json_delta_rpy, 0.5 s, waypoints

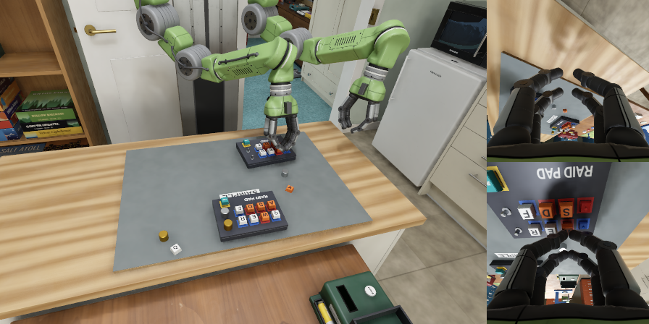R 482 162 70, 32 5 -95, -12 99 1, 0, tips 18 -7 146, 18 9 147, -18 6 146, -18 -6 146. L 469 388 111, 13 -20 -97, 84 54 0, 14, tips 18 15 147, 18 -15 147, -18 -15 147, -18 15 147. Base. Camera 1118 -107 546, -76 18 -63, 20 98 4

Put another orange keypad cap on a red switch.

{"right": {"position": {"x": -1.5, "y": -1.0, "z": -7.5}, "thumb": {"thumb_x": 0.0, "thumb_y": 9.0, "thumb_z": -4.0}, "index": {"index_x": 0.0, "index_y": -14.5, "index_z": -7.0}, "middle": {"middle_x": 0.0, "middle_y": -12.5, "middle_z": -6.0}, "ring": {"ring_x": 0.0, "ring_y": 12.5, "ring_z": -6.0}}, "left": {"position": {"x": -0.1, "y": -0.1, "z": 0.1}, "grip": 0.12, "thumb": {"thumb_x": 0.0, "thumb_y": 0.7, "thumb_z": -0.3}, "index": {"index_x": 0.0, "index_y": -0.2, "index_z": 0.0}, "middle": {"middle_x": 0.0, "middle_y": 0.0, "middle_z": 0.3}, "ring": {"ring_x": 0.0, "ring_y": 0.1, "ring_z": 0.5}}, "base": {"forward": 0.1, "left": 0.1, "turn_left": 0.0}}
